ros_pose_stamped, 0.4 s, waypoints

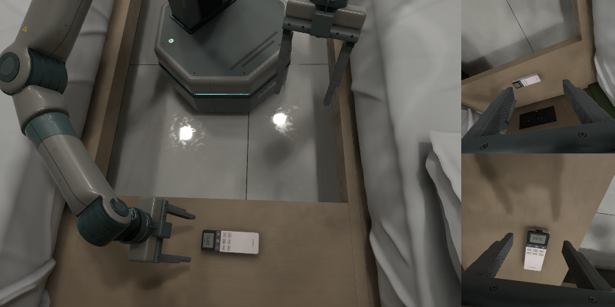R 587 -618 85, 27 26 -93, -69 72 0, 90. L 576 -243 313, 26 -45 -85, 86 50 0, 90. Camera 751 -549 849, -31 19 -93, 67 74 -7
right_pose: {position: {x: 0.5874, y: -0.6185, z: 0.0850}, orientation: {x: -0.367, y: 0.910, z: 0.071, w: 0.179}}
right_gripper: {position: 0.0902}
left_pose: {position: {x: 0.5759, y: -0.2431, z: 0.3128}, orientation: {x: 0.480, y: 0.834, z: -0.135, w: 0.236}}
left_gripper: {position: 0.0900}

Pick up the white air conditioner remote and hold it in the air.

right_pose: {position: {x: 0.5941, y: -0.6111, z: 0.0763}, orientation: {x: -0.365, y: 0.904, z: 0.083, w: 0.208}}
left_pose: {position: {x: 0.5757, y: -0.2429, z: 0.3131}, orientation: {x: 0.480, y: 0.834, z: -0.135, w: 0.236}}
